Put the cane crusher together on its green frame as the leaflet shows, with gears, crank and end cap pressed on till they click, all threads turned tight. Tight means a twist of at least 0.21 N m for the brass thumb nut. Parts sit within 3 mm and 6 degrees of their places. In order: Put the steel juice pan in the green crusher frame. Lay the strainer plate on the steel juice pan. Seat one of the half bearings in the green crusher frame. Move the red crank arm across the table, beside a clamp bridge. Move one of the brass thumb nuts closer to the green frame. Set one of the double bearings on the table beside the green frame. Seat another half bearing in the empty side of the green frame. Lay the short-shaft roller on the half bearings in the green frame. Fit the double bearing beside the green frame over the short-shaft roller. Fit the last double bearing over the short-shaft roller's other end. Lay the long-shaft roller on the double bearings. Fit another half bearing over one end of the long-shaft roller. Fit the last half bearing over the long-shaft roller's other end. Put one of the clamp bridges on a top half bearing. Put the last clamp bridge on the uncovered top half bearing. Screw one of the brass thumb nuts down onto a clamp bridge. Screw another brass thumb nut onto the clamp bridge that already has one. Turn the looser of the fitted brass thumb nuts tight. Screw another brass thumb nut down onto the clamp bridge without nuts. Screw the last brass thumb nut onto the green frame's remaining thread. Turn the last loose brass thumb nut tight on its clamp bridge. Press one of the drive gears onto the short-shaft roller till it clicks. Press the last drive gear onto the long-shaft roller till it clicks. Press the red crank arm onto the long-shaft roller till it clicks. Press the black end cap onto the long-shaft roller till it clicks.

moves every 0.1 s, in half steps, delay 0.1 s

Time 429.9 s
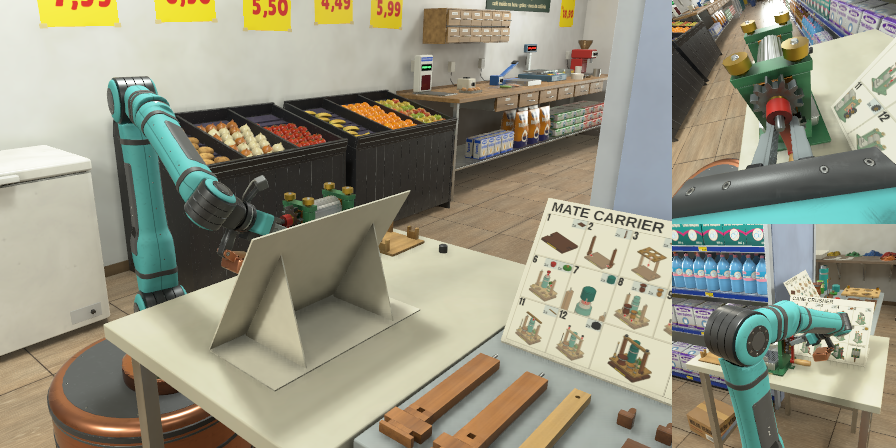C518 R470613571560548564573500431018

R505498509
R503498506
R500498503
R499498501
R496498498
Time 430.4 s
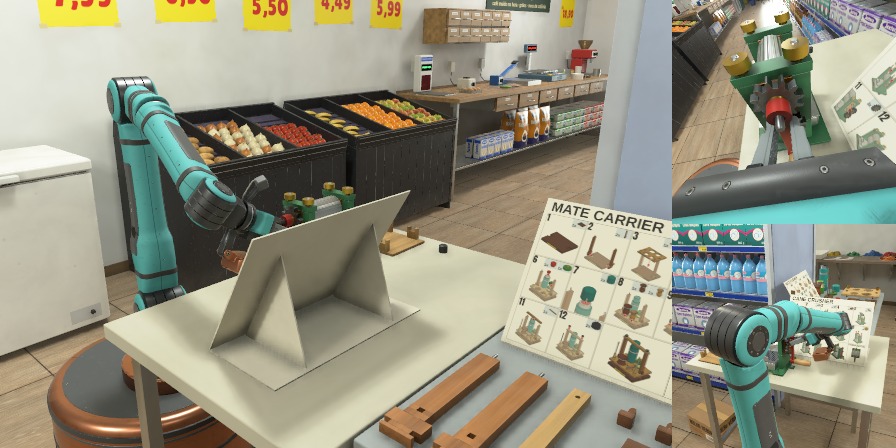C518 R470613571560548563573500431018

R494498497
hold
hold
hold
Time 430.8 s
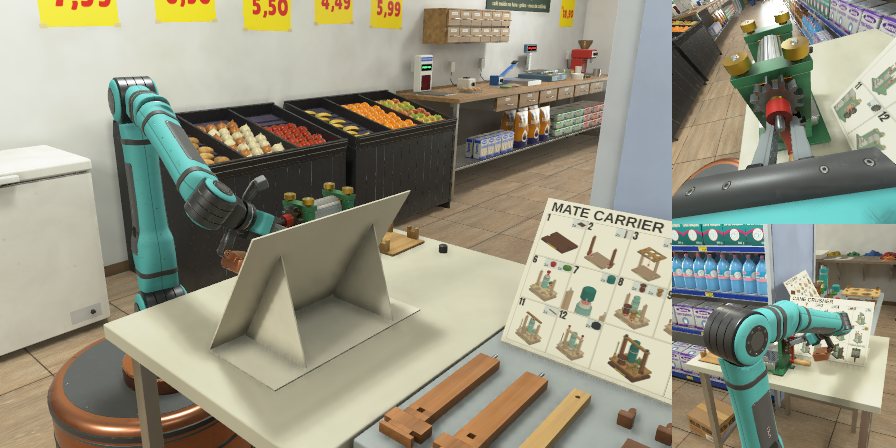C518 R470613571560548563573500431018

R496500498500500500522
hold
hold
hold
R499498501
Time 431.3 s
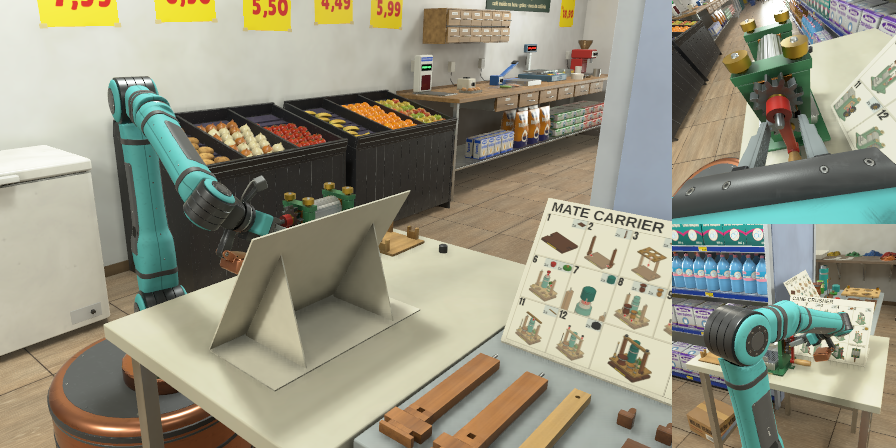C518 R469613570560548563572500431040

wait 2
R488490490
R476480478500498500500
R461462465494494503500
R456442459489490505506
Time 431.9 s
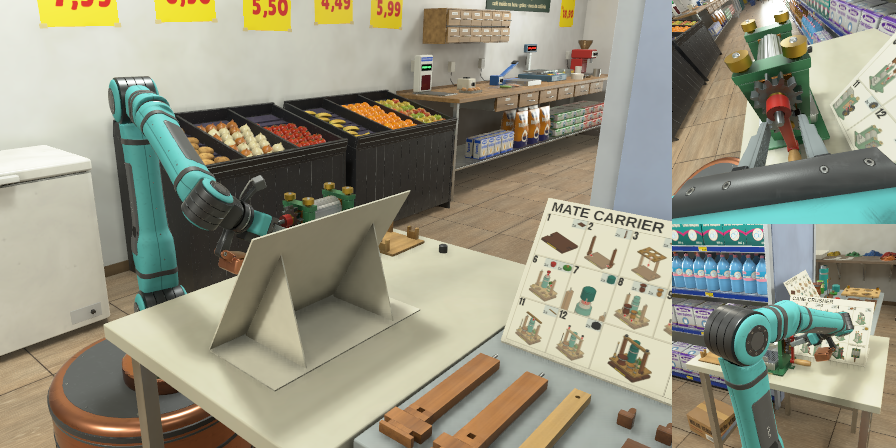C518 R468612569560548563573500431040

R460414466480482511500
R471390477474478513500
R493382495469474514500
R514388511469474512500
